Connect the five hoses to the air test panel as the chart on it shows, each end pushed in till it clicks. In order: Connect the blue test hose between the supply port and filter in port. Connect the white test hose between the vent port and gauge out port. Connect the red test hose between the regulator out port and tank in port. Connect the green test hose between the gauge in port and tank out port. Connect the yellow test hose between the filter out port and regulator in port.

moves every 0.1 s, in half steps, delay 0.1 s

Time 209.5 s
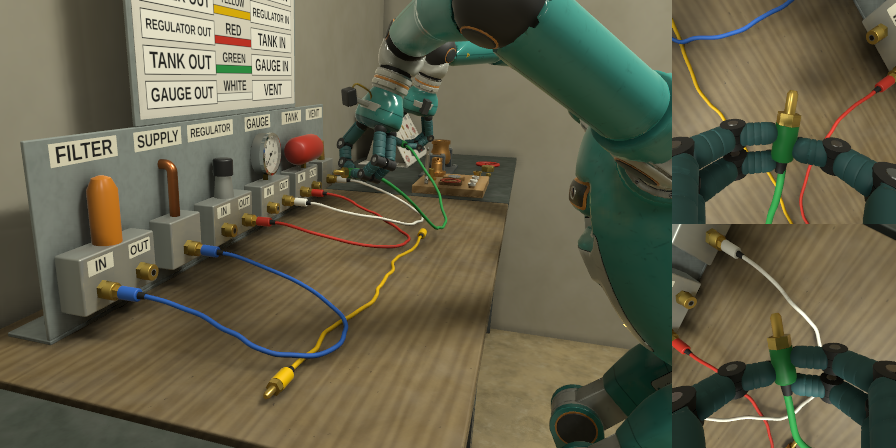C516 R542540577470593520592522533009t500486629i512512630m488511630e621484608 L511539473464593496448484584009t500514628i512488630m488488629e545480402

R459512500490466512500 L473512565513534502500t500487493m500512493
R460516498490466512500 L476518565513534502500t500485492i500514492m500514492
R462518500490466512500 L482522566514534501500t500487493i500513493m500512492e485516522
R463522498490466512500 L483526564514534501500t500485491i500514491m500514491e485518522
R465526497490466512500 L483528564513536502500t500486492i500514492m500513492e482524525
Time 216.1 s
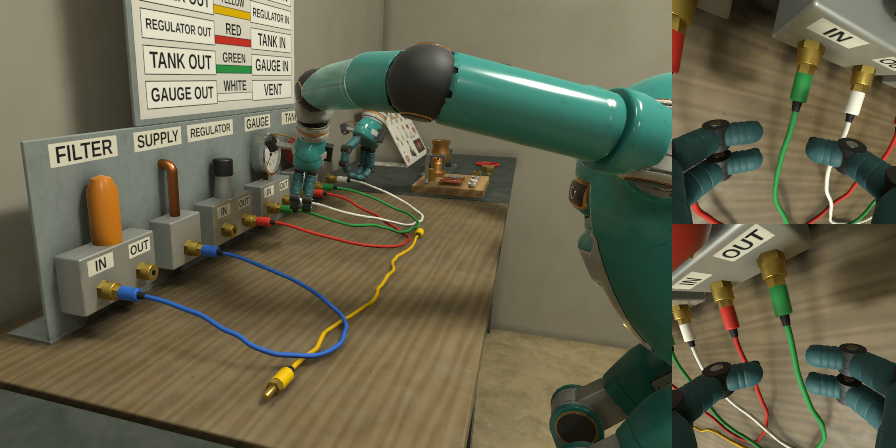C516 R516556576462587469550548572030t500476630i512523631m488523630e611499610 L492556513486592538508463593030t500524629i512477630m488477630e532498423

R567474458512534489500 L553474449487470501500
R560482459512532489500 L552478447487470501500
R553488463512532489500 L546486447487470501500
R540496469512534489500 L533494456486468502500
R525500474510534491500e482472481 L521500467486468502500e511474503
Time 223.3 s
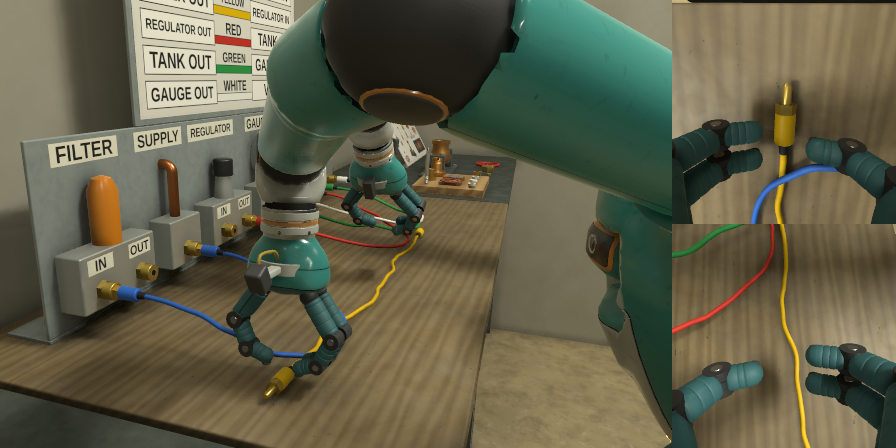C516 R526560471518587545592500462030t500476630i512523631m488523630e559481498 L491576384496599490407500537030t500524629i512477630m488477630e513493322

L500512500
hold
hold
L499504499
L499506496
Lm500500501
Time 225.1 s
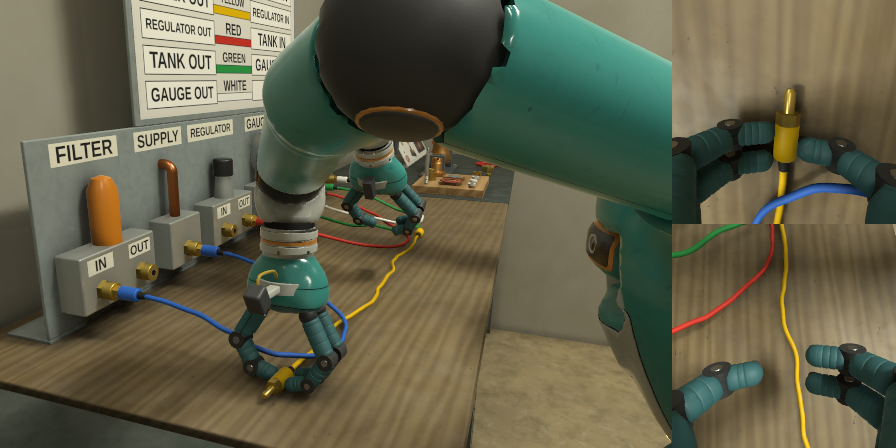C516 R526560471518587545592500462030t500476630i512523631m488523630e559481498 L491580384496599491407500538014t500517629i512487631m488486630e512495322

Lt500502500i500499500m500504501
Lm500504501
Lm500504501
Lt500495498i500504498m500501499
Lt500486493i500511494m500507496
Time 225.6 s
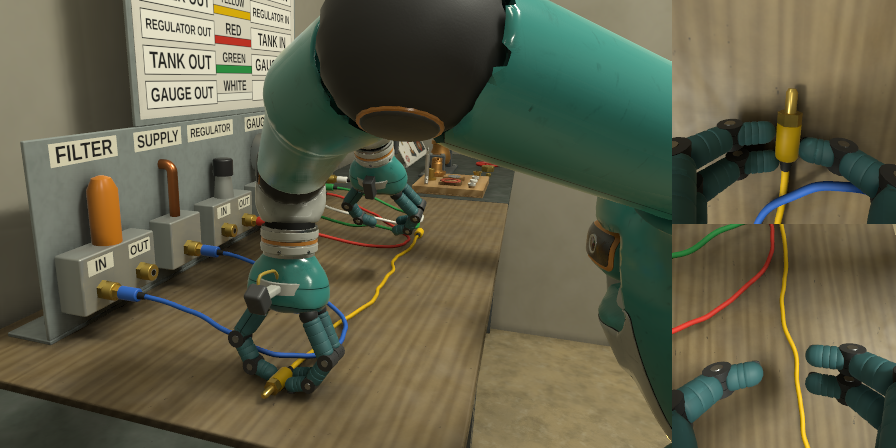C516 R526560471518587545592500462030t500476630i512523631m488523630e559481498 L491580384496599490407500538014t500519629i512486631m488490630e512495322

Lt500479487i500517490m500513492
Lt500480487i500517490m500515491
L500500500t500480487i500518490m500516491e501492504
L500486503
L501468504t500480487m500516491
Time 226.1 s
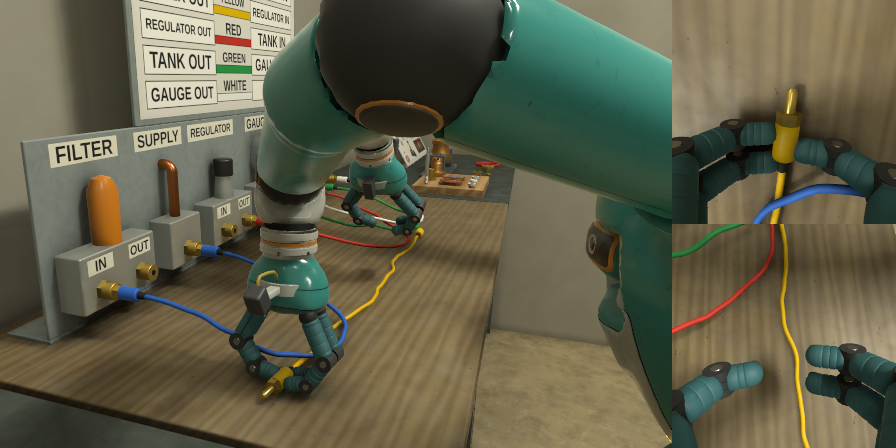C516 R526560471519587545592500462030t500476630i512523631m488523630e559481498 L491580384497599490407500537008t500514628i512488630m488490629e512494323

L500448503t500480486i500519489m500517490
L499434499499500501500
L496426490493500504500
L492422480486500505500
L490420474483500505500e514466503
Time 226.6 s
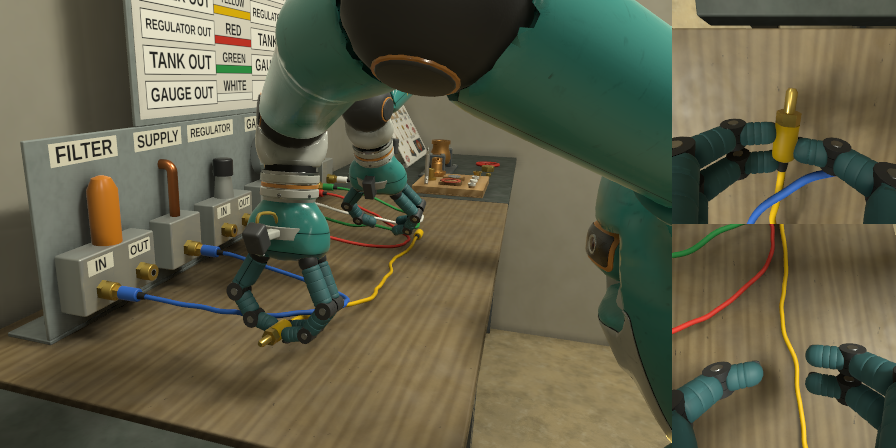C516 R526560471519587545592500462030t500476630i512523631m488523630e559481498 L490561382494599485407500538008t500514628i512488630m488490629e516488321

L488422473484500506500e517464501
L487426468484500506500
L483430461483500505500
L479440451481500506500
L474454439481500509500
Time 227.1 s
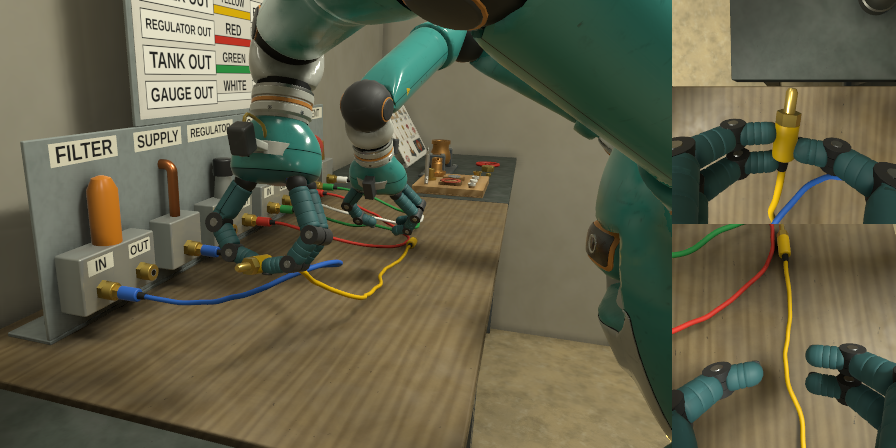C516 R526560471519587545592500462030t500476630i512523631m488523630e559481498 L485541371488595470407500538008t500514628i512488630m488490629e520481320

L471472429483500508500
L469486425481500506500
L471492427481500506500e514504474
L473494432484502506500e514506474
L478494444487502507500e511506479
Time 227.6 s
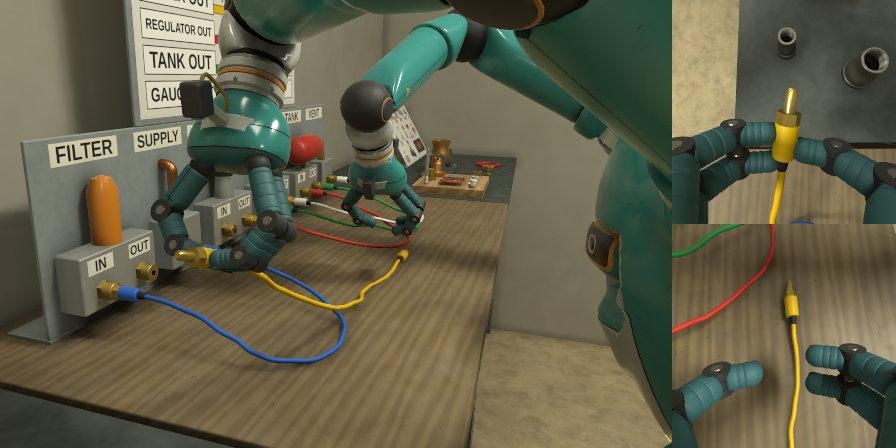C516 R526560471519587545592500462030t500476630i512523631m488523630e559481498 L478536353482588456407500538008t500514628i512488630m488490629e523482313

L484498455490500504500
L491498476
hold
L500500500499500501500
hold
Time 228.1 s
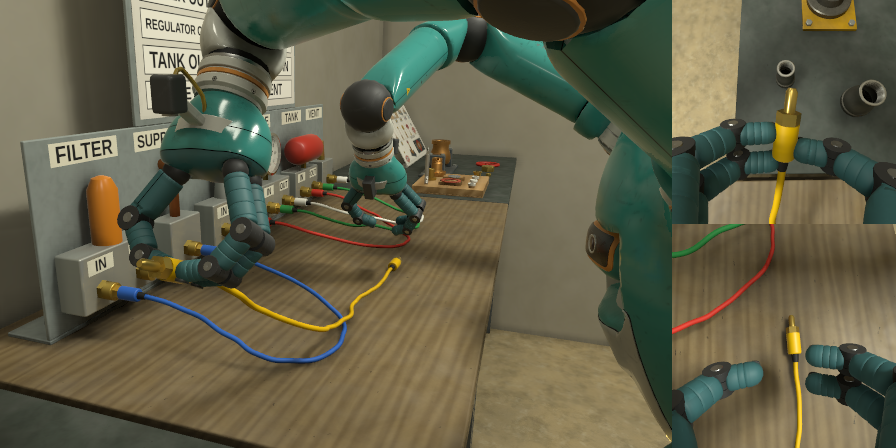C516 R526560471519587545592500462030t500476630i512523631m488523630e559481498 L475536345480585451408500538008t500514628i512488630m488490629e525483309

R500502500
R503510503494498503500
R508520506488498505500
R512526510484498506500
R514530512481498506500
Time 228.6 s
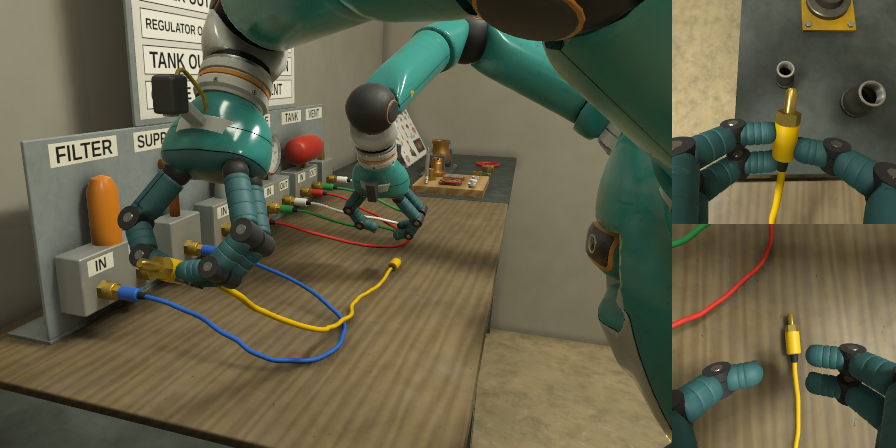C516 R527563472516590540593500463030t500476630i512523631m488523630e560481501 L475536345480585451408500538008t500514628i512488630m488490629e525483310

R514534515478496509500
R514538512478496509500
R512538510481496506500
R508536509486498505500
R504536504
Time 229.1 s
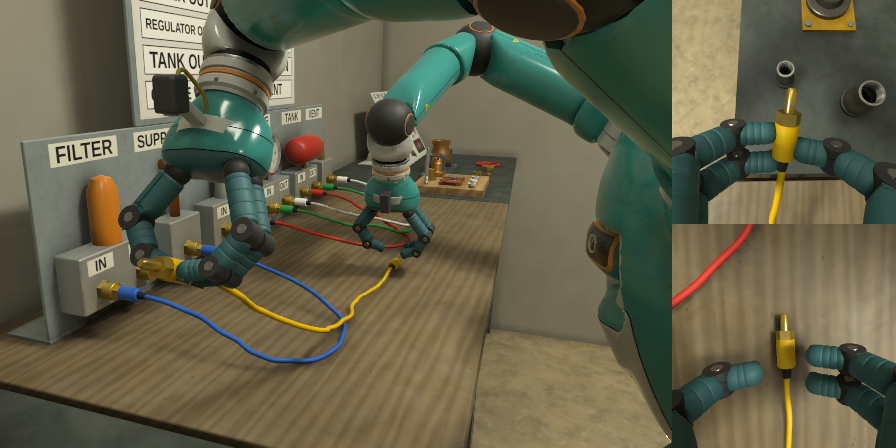C516 R530573475509597523594500466030t500476630i512523631m488523630e567486514 L475536345480585451408500538008t500514628i512488630m488490629e525483310

R503534500
R501526499
R501518501
R501510501
R499506501
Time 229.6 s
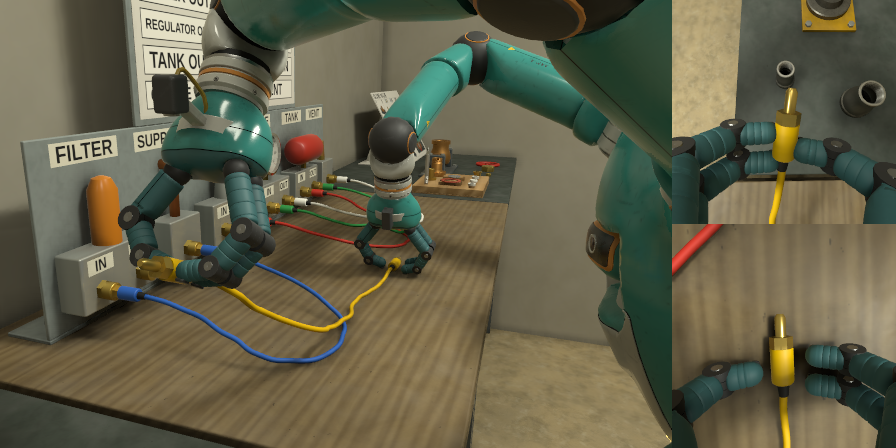C516 R531580475508597521594500466030t500476630i512523631m488522629e567491516 L475536345480585451408500538008t500514628i512488630m488490629e525483310

Rm500501502 L499500501
Rm500501503
Rt500505500i500496500m500498503
Ri500495500m500497502
Ri500495500
Rt500503500i500495500m500496502
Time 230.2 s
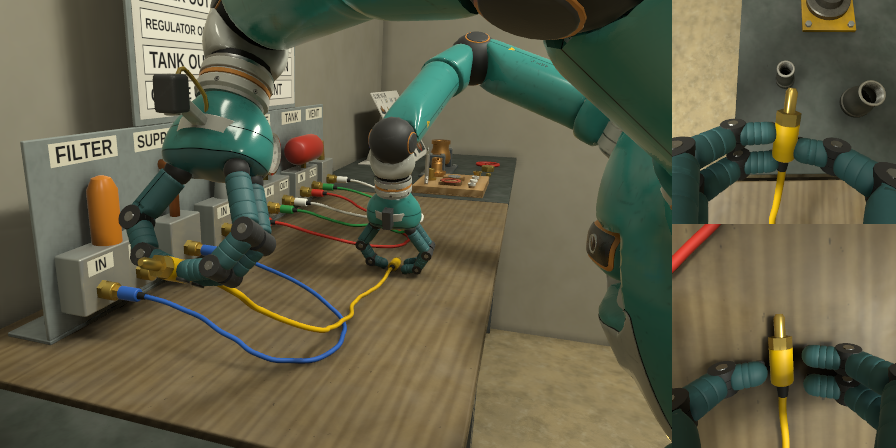C516 R531580475508597521594500466023t500480629i512519631m488521629e567491516 L475536345480585451408500538008t500514628i512488630m488490629e525483310

Rt500502500i500495500
Rt500502500i500495500m500497502
Rt500503500i500495500m500497502
Rt500503500i500495500m500497502
Rt500499500i500499500m500497502
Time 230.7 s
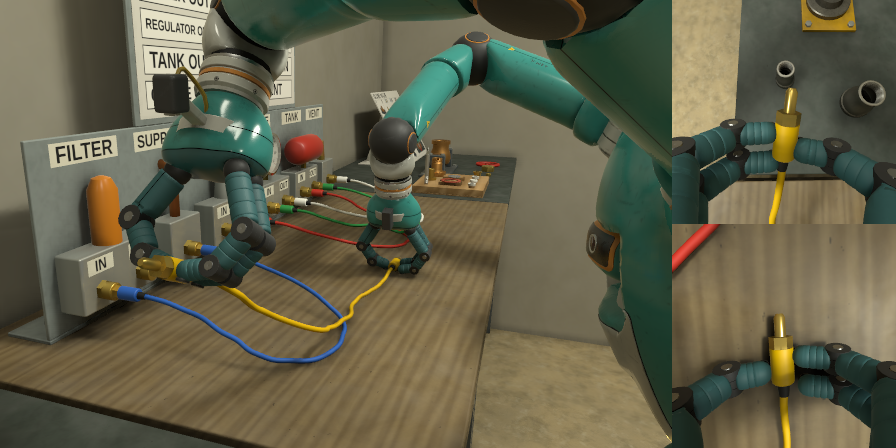C516 R531580475508597521594500466015t500483630i512514631m488517629e567491516 L475536345480585451408500538008t500514628i512488630m488490629e525483310

Rm500497502
Ri500501499m500497501
Rm500497502
Rm500497502
Rm500497502
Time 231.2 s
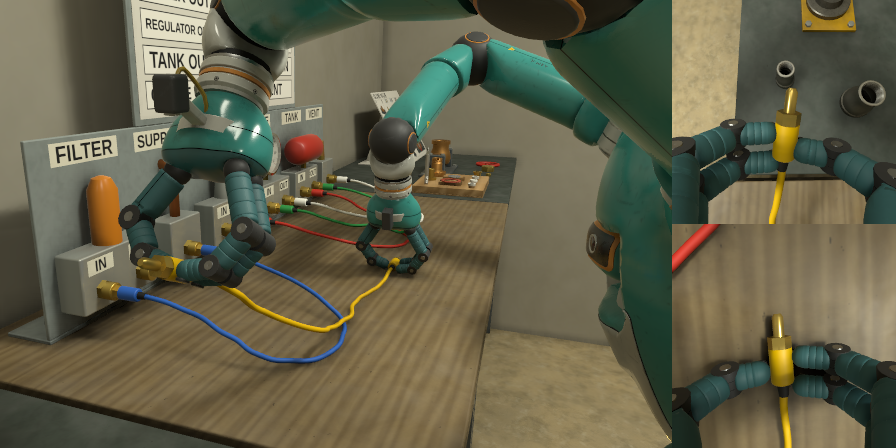C516 R531580475508597521594500466015t500481630i512514630m488513629e567491516 L475536345480585451408500538008t500514628i512488630m488490629e525483310

Rm500497501
Rt500502499m500501501
Rt500510495i500493497m500496498
Rt500518489i500487493m500489494
R499502501t500522485i500483489m500484491 L501500501
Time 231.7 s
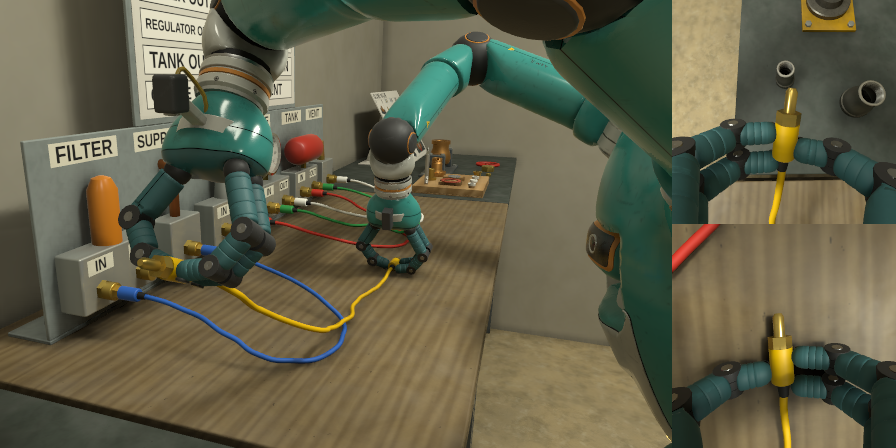C516 R531580475508597521594500466011t500484629i512513630m488512628e567491516 L475536345480585451408500538008t500514628i512488630m488490629e525483310

R497488500t500519487 L513502505
R497470497t500519488i500483490m500483491e506478495 L525506510501498499500
R502450493t500517489i500485492m500486493 L538508514
R506436489503500500500t500514492i500487494m500488495 L549510521503498500500
R518428484512500495500 L561514525504496499500
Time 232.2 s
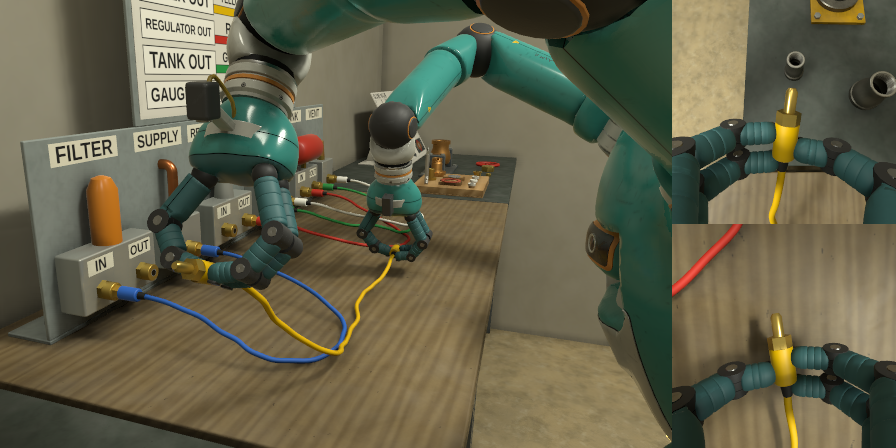C516 R531572474508597522594500466008t500486628i512512630m488511629e568487515 L482537348481585451407500537008t500514628i512488630m488490629e526483309

R531422480522498491500t500515491m500487494 L568516527503494497500
R536426478526498490500t500516490i500486493m500486493 L568516527503494497500
R536432478526498490500e494452449 L563514527504496499500
R532444482522500491500t500518488i500484491m500484491 L553510522504498499500e503490506
R525456486516500494500m500485491 L539508516503498497500
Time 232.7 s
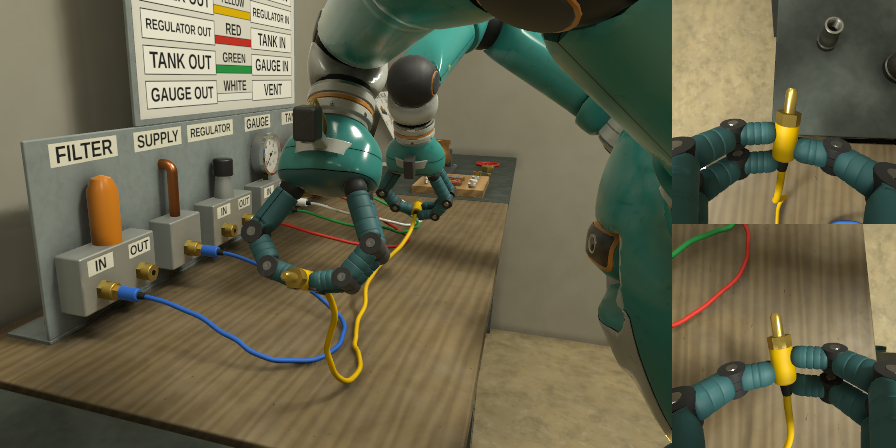C516 R539552469514590541595500467008t500486629i512512630m488511630e568475506 L499541355483587454406500533008t500514628i512488630m488490629e526482309

R513476493t500516490i500486493m500487493 L522506509
R504494499503500497500
hold
hold
hold
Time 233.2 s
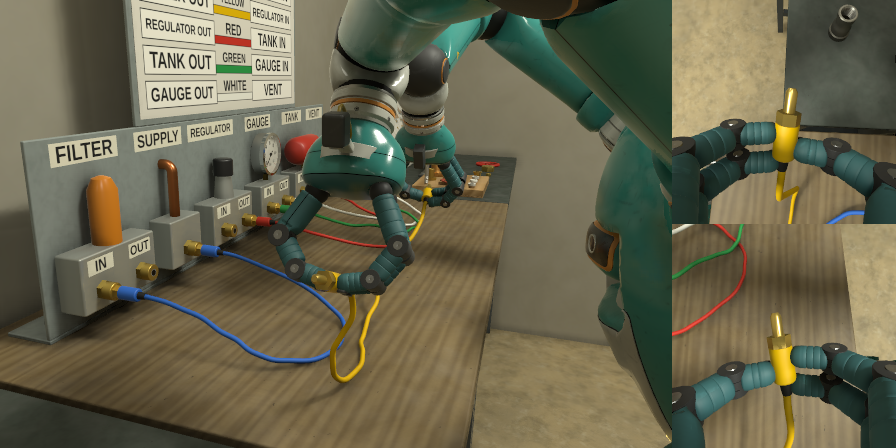C516 R542548468516587546595500467008t500486629i512512630m488511630e568471502 L504542357484588454405500533008t500514628i512488630m488490629e526481310

hold
B504502500
B516505500
B529509500
B535511500
B531510500
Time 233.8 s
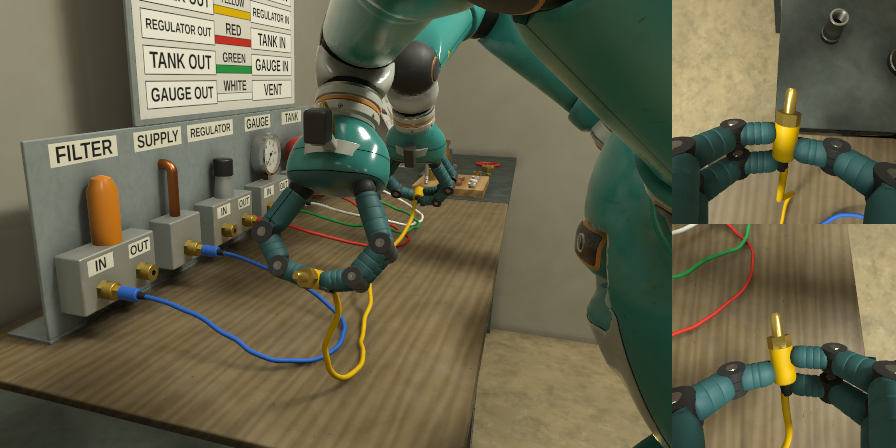C516 R536547468516587546595500467008t500486629i512512630m488511630e561471502 L498542357484587454405500533008t500514628i512488630m488490629e519481310

B517506500
R507496499
hold
hold
hold
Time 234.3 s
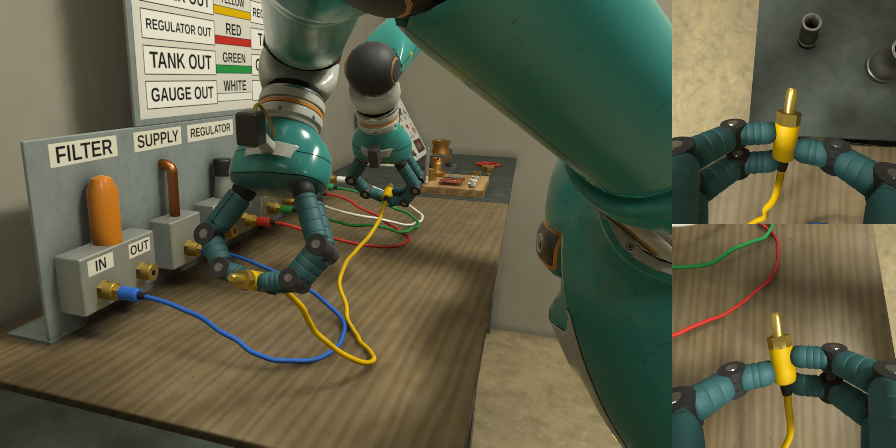C516 R526548468516587546594500467008t500486629i512512630m488511630e552471502 L488542357484588454405500533008t500514628i512488630m488490629e510481311

hold
hold
hold
hold
R493496501499494501500 L495498510500506497500
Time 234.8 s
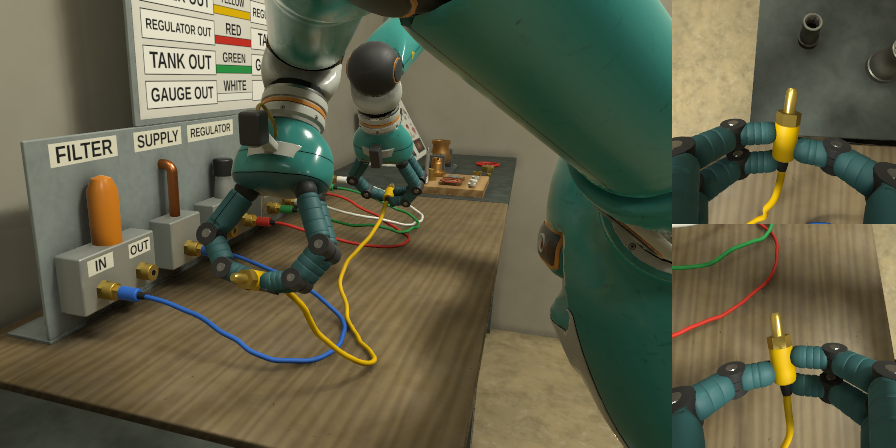C516 R526548468516587546595500467008t500486629i512512630m488511630e552471502 L488542357484588454405500533008t500514628i512488630m488490629e510481311

R486494502499488501500 L489496521499514496500
R479492503497484503500 L483494529499520496500
R474490505496480504500 L480494535500524494500
R471486504497476506500 L477492543499530493500
R469484504495472507500 L475492547499534493500
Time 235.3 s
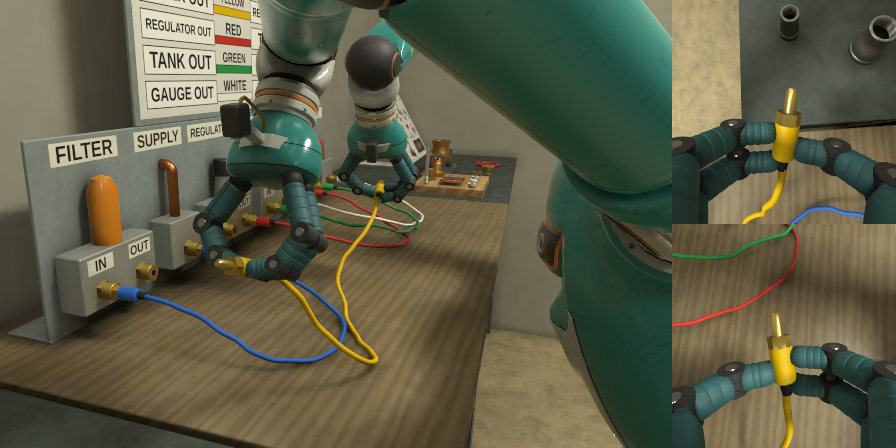C516 R521546469508589545598501481008t500486629i512512630m488511630e554471504 L484541364481588457412505548008t500514628i512488630m488490629e507479317

R464484506494470505500 L474492548498534491500
R463484507494470505500 L472492550498534491500
R463486507495470507500 L472492550499534493500
R464488506495470507500 L474494548500534492500e491492535
R467492503494470505500 L477498549499534490500
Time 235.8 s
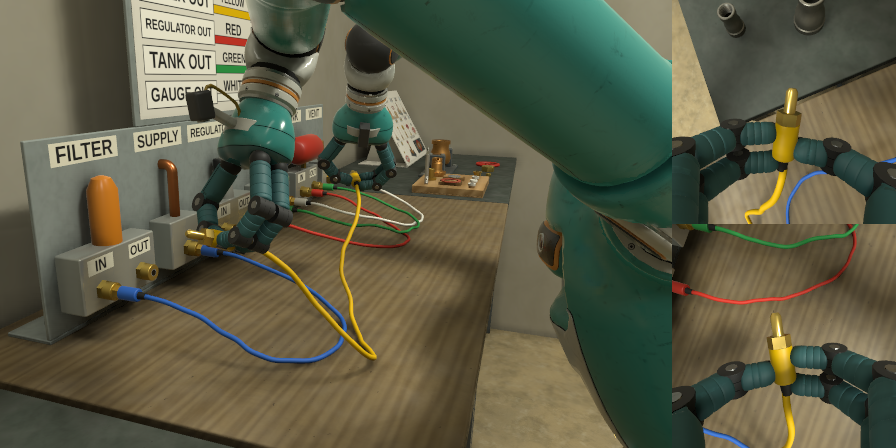C516 R510542470490591540599507509008t500486629i512512630m488511630e557472508 L476539378474589462433512574008t500514628i512488630m488490629e503477327

R469494504494472505500 L479500549499534493500
R467496506495472507500e512504516 L479504549499534493500
R469498504495470507500e512504516 L482508549499534490500
R470502503494470505500 L482512549498534491500
R471504504494470505500 L484514550499534493500
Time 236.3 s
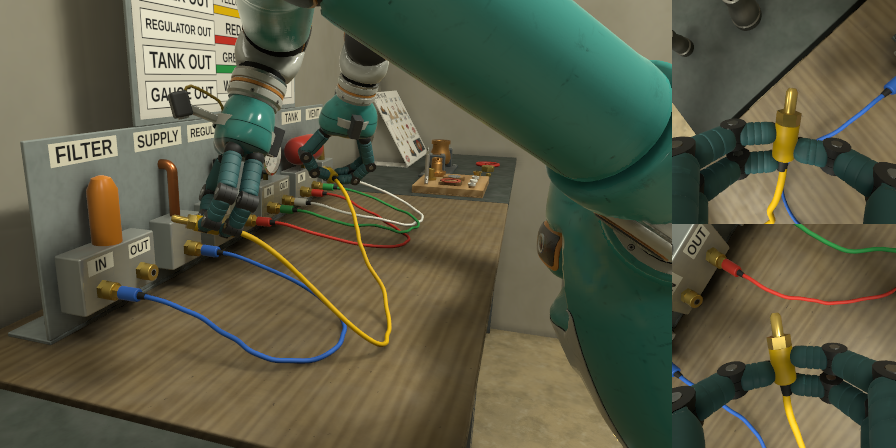C516 R502540471476592532594512533008t500486629i512512630m488511630e559474512 L471539390472591469459518589008t500514628i512488630m488490629e500478335

R471506504494470505500 L486518550500534492500
R470508503495470507500 L489520550500534492500
R472510502495470507500 L489524550498534491500
R473512503494470505500 L489526550498534491500
R473512503493470507500 L489526550499534493500
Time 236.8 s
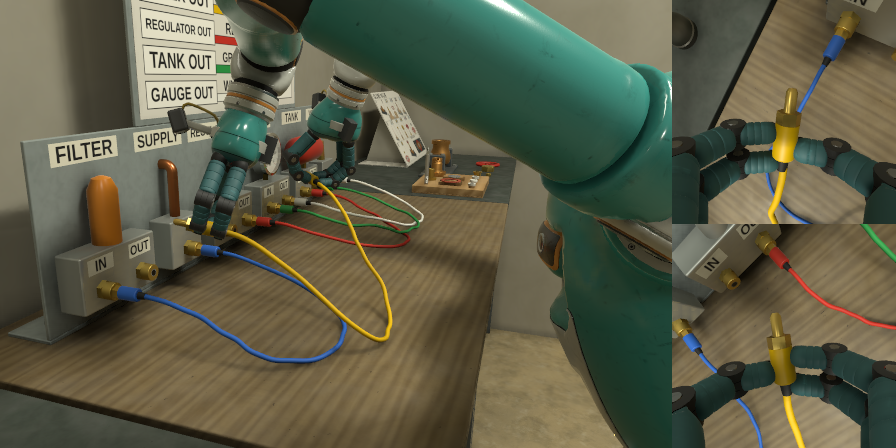C516 R494542471464591519579519558008t500486629i512512630m488511630e561479518 L467544404470592477492522597008t500514628i512488630m488490629e497481345

R474514502493470507500 L491526549500534492500
R474518502494470505500 L490526542500534492500e493512528
R474518502495472507500 L486526535499532493500
R477518502495472507500 L479536536499522493500
R479518500496474504500 L470550538499512496500
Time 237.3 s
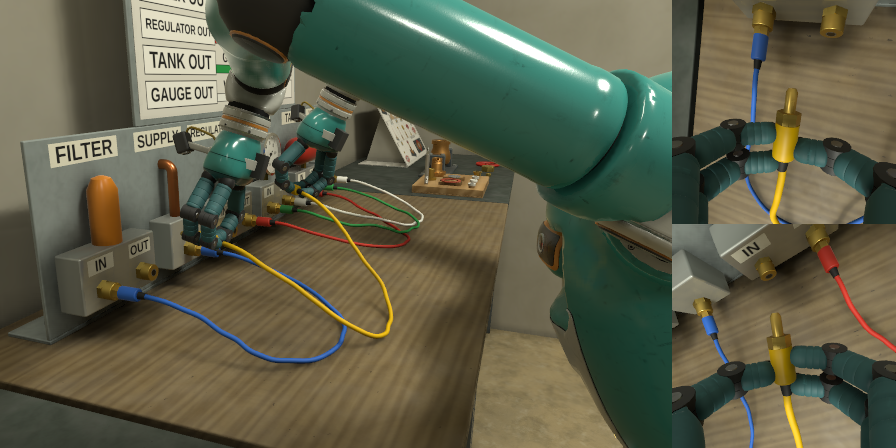C516 R486546471456590502559527576008t500486629i512512630m488511630e563485524 L464552417471595485524523594008t500514628i512488630m488490629e494485353

R482516501496478504500e502514509 L465554530500506500500
R484512501496482504500e505510509 L465550518
R490510501497486503500e503508506 L471540510
R493508501499490501500 L480530508
L490514504
